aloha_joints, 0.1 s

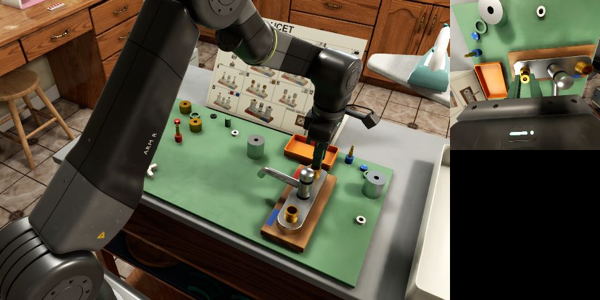R joints 11 51 69 0 60 74, 628 -182 114, 0 0 -100, -100 -7 0, 18. Torso joints 491. Base. Camera -39 -360 715, 63 41 -66, 55 -84 0
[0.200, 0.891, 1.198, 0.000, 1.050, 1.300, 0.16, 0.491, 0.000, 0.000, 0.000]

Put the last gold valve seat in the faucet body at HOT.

[0.198, 0.894, 1.200, -0.002, 1.045, 1.303, 0.00, 0.491, 0.000, 0.000, 0.000]
